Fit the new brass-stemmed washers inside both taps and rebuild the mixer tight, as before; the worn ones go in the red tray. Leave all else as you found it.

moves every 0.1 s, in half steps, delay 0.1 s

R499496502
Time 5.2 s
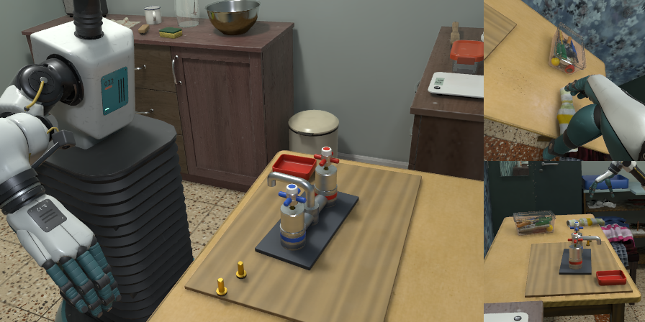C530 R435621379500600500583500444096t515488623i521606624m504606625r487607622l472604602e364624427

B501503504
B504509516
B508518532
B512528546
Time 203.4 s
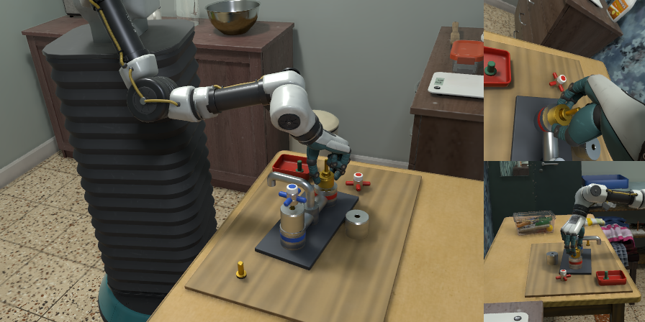C530 R538649484500600498583501556030t516524624i524568626m506569625r490541557l478541552e445602501

R500496500502404501500r500501499l500501499
R500496500501412502500
R500494500501428502500
R498494499501440502500
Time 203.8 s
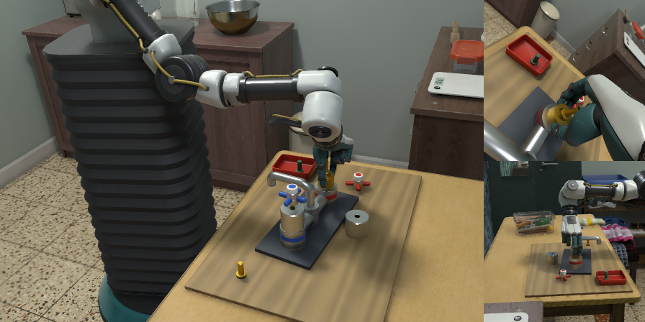C530 R538649484501600498531501595030t517524624i524568626m506568625r490542556l478542551e463590498

R498494501502460501500t498514497r500501500
hold
hold
R498494501499500502500
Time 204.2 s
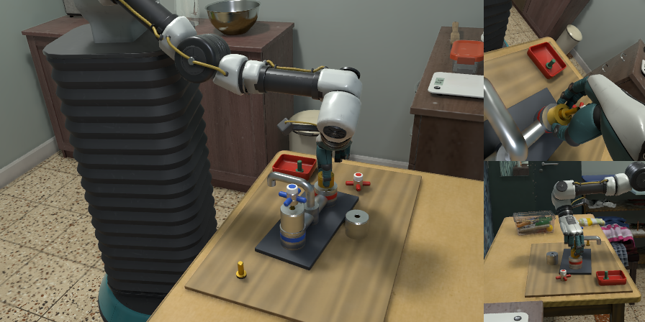C530 R538649484501600499508500600030t516524624i524568626m506569625r490543556l478542551e474580499

hold
hold
R499494502500506500500t499508498i499495499m500495499
R499496502500516500500t500501500i500499500m500499500
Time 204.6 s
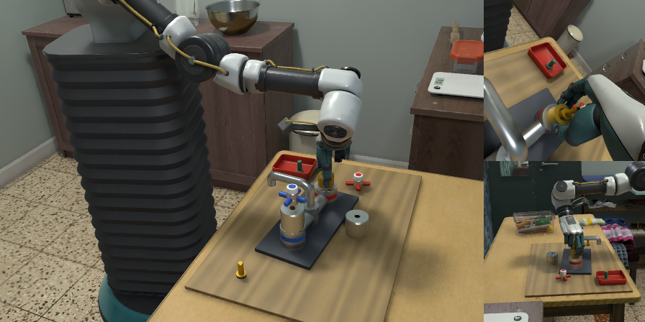C530 R538649484501600499508501600030t516524624i524568626m506569625r490543556l478542551e475580499

R500496500500536500500t500498500i500502500m500502500
R498496499501556502500t500497500i500504500m500504500
R498496501502576501500t499495500i499506500m500506500r500499501l500499501
R497496503500590500500t499496500i499505500r500500503
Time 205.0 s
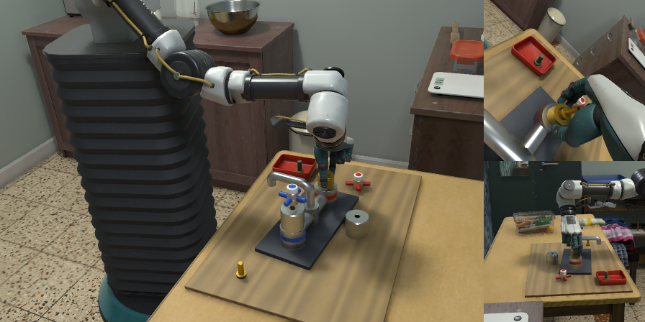C530 R538649483500600499537501593036t516521624i524572626m507572626r490543556l478542551e466588498

R496496505500598500500t499498500i500503500r500499504l500499504
R499494504500604500500r500498507l501497505
R499494504501606498500i500499500l501498506
R499496504501608498500r500499505
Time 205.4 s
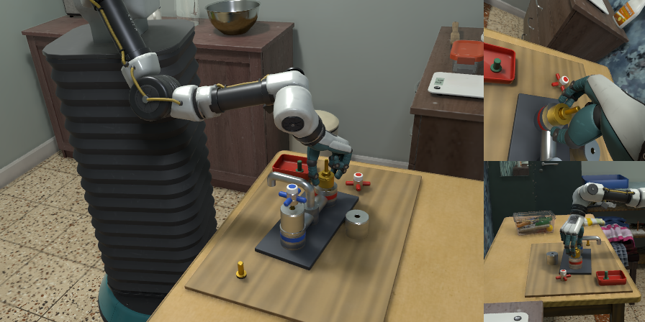C530 R538649483499600499589501546043t515518624i524576626m507576626r490541562l478539556e447601500

R499498502500608500500l500500503
R501498502500608500500
R501498502498612499500
R501498502498612501500
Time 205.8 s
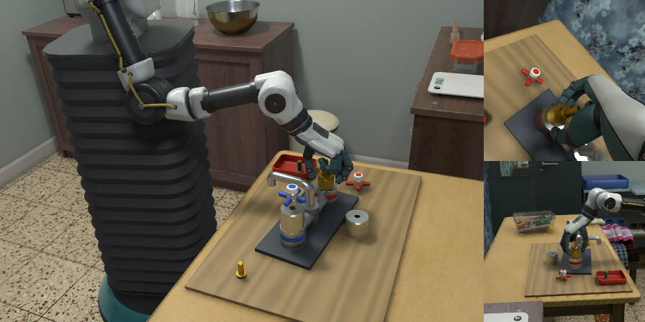C530 R538649484499600501596501471042t515518624i524575626m507576626r490540566l478539559e440608514

R501498502498612501500
R501498502499612502500
R499498502499612502500
R499496502499612504500
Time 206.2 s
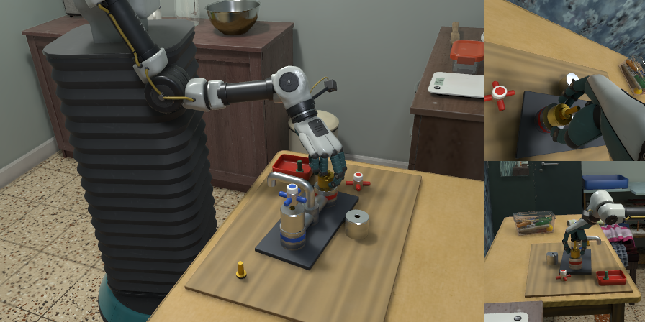C530 R538649484500600501545501411042t515518624i524575626m507576626r490540566l478539559e448607528

R499496502499612504500
R499494502499612504500
R499494502499606502500
R499494502499594502500
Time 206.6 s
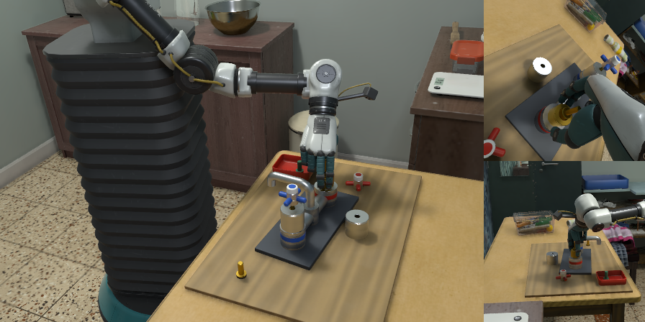C530 R538649484500600501468501405042t515518624i524575626m507576626r490540566l478539559e466597530

R498494501499572502500
R498492501499538502500
hold
hold
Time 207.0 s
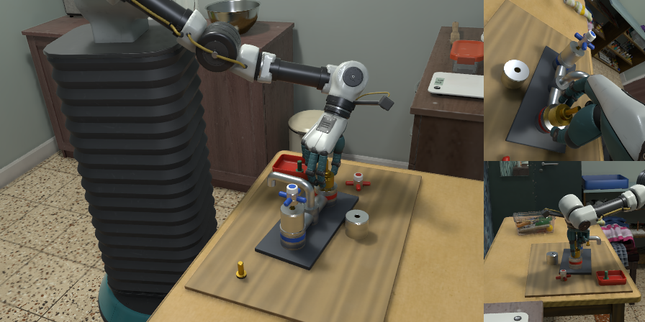C530 R538649484500600501432500427042t515518624i524575626m507576626r490540566l478539559e481583527

hold
R498496501500496500500t500504500i500495500m500495500
R498496501500494500500t500505500i500494500m500494500
R497496503500492500500t500505500i500493500m500494500
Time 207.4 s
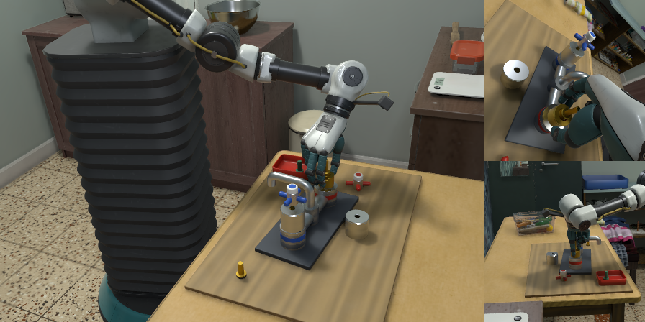C530 R538649483500600501433501426038t515520624i524572626m507573626r490540566l478539559e481583527

R499496504500484500500t500504500i500493500m500494500
R499498502500462500500t500501500i500498499m500498499
R499496504501438498500t500506498i499496498m500496498r500500499l501500499
R499498504501414498500t501512497i499494498m500494497r500500497l501500497
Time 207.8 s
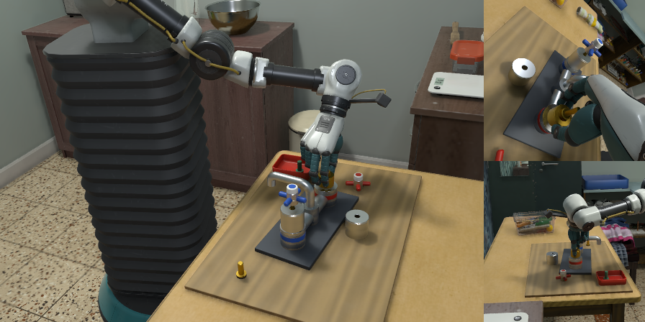C530 R538649483499600501449501414032t515522625i524568626m507570626r490540566l478539559e477588528

R499496504498398499500t501515496i499492498m499493497
R499496504498390499500t500514497r500500497l501500497
R497496503500390500500m500493498r500500497l501501497
R498496501501390498500
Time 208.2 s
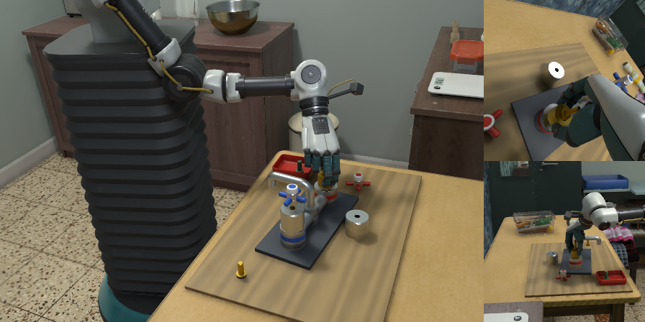C530 R538649484499600501519501402030t516524624i524568625m506569625r490540562l479539556e459602531

R498496501501388498500r500500497l500500498
R498496501501388498500l500500498
R498496501500388500500r499501497
R498496501500390500500
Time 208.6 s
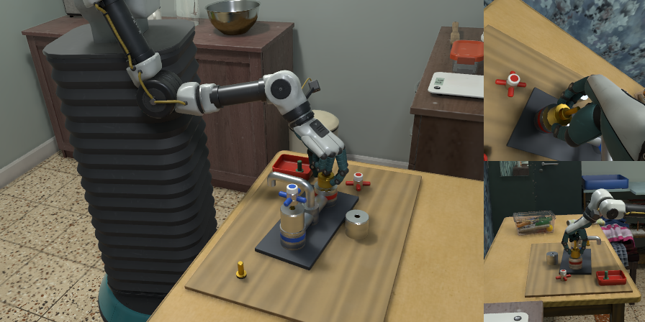C530 R538649484499600500584501445030t516524624i524568625m507569625r491540559l479540553e444608524

R498496501500390500500l500501499
R498496501502392499500
R498496501502392501500r500501499l500501499
R498496499502394501500
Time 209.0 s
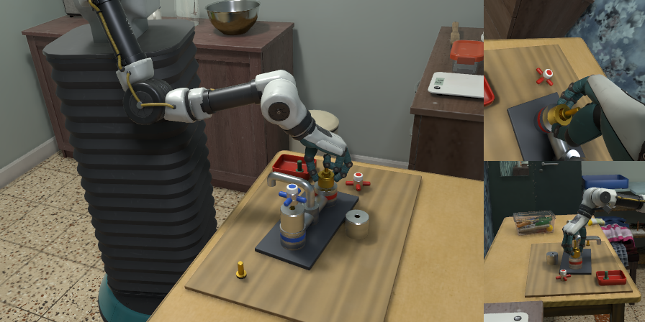C530 R538649484499600498598501521030t516524624i524568625m507569625r490541557l479541552e440606508

R498496499502394501500
R498494499502396501500t499513497r500501499l500501499
R498496499502400501500
R500496500502410501500
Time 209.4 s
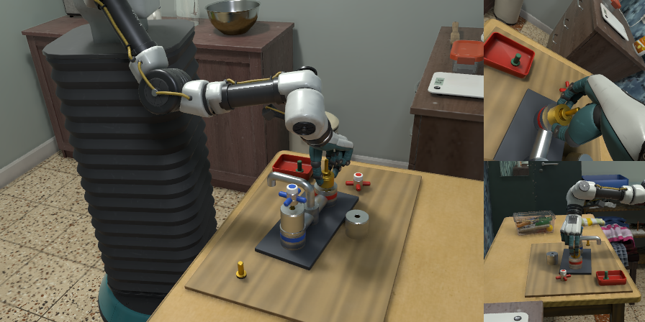C530 R538649484501600498558501582030t516524624i524568625m507569625r490542556l478542551e453597498

R500494500501424502500
R499494502501440502500
R498494501501464502500
hold
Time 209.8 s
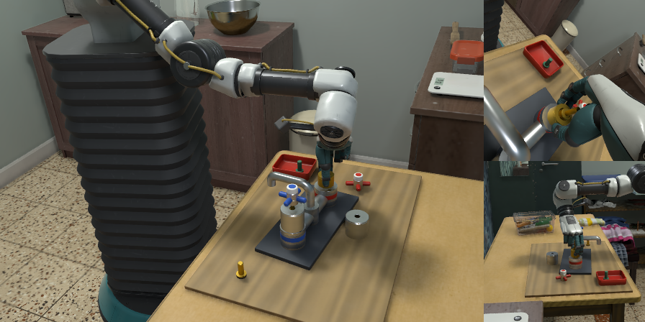C530 R538649484501600499511501599030t516524624i524568625m507569625r490542556l478542551e472582499

hold
hold
R498494501500506500500t499506499i499496499m500496499
R499496502500516500500t501500500i500500501m500499500
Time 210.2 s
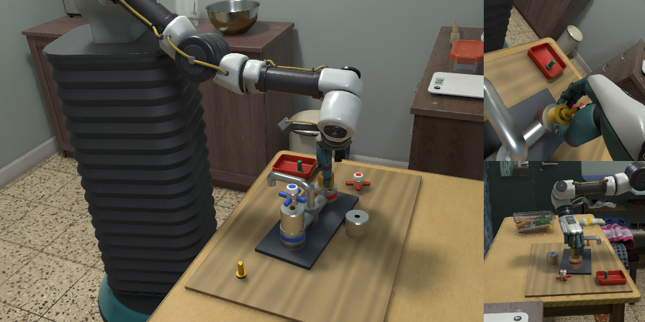C530 R538649484501600499508501600030t516524624i524568625m507569625r490542556l478542551e475580499

R500496500500536500500t500498500i500502500m500502500
R498496499499558502500t500496500i500504500m500504500
R496496501499578502500t499496500i500504499m500505500
R497496503500592500500t500498500
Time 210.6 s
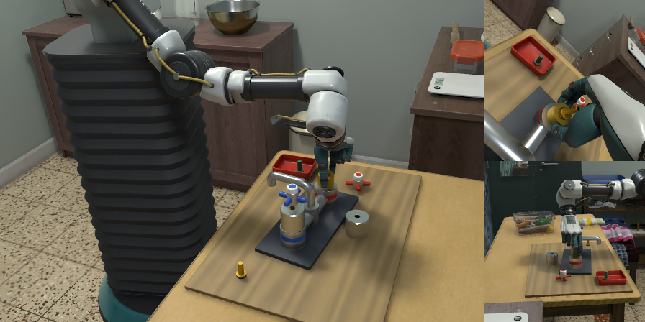C530 R538649483500600498538501593037t516521624i524572626m507572626r490542556l478542551e466588498

R498494506501600498500
R499494504501604498500i500501500r500498503l500499501
R499496504501606498500t499499500r500498506l501498505
R501498504501606498500r500498506l500498504
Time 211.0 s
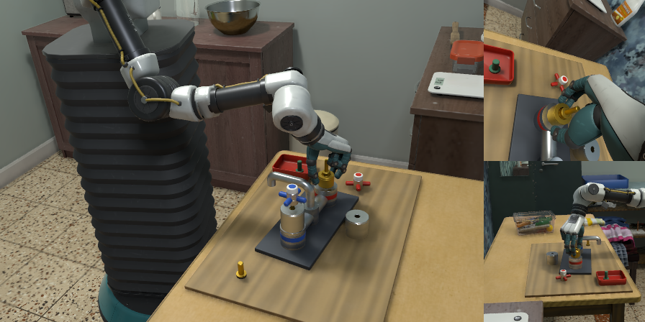C530 R538648483499600499590501544040t516519624i524574625m507575626r490541558l478541551e446601500

R501496502500606500500r500500503l501499506
R501496502500610500500r500500502
R499498502498610501500r500500502l501499504
R499498502498612501500r500500502l500500502
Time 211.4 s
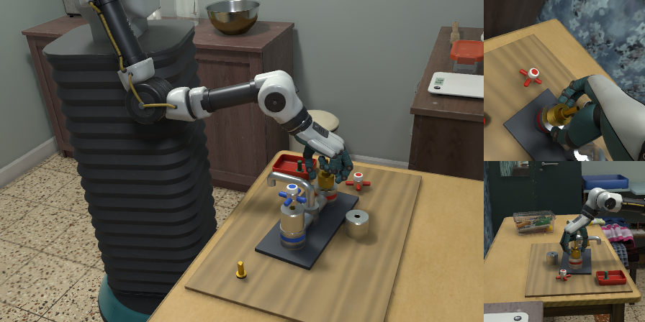C530 R538648484500600500595501468041t515519624i524574625m507575626r490540563l479539558e440608514

R501498502498612501500r500500502l500500501
R501498502499612502500r500500502
R501498502499612502500
R501496502499610502500
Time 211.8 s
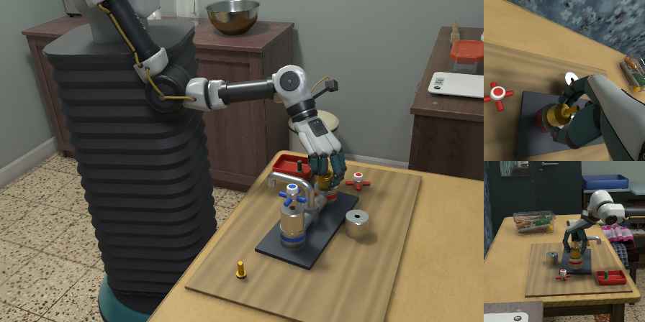C530 R538649484500600501543501410041t515518624i524574625m507575626r490540565l479539559e448607529

R501496502499610504500
R499494502499612504500
R499494502499606502500
R499494504499592502500
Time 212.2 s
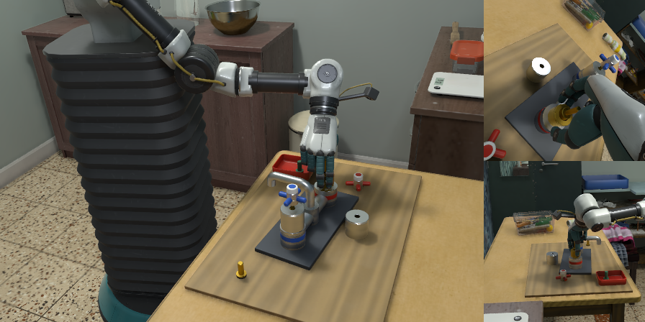C530 R538649484500600501465501406041t515518624i524574625m507575626r490540566l479539559e467597530

R498492501499566502500
R498492501499534502500
hold
hold
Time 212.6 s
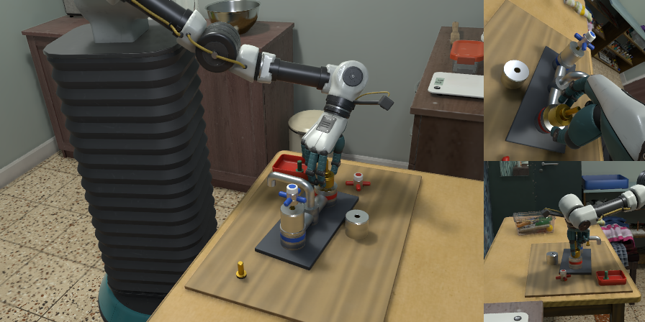C530 R538649484500600501432500427041t515518624i524574625m507575626r490540566l479539559e481583527

hold
R498496501500496500500t500504500i499496500m500494499
R498496501500494500500t500505500i499495500
R497496503500492500500m500495500
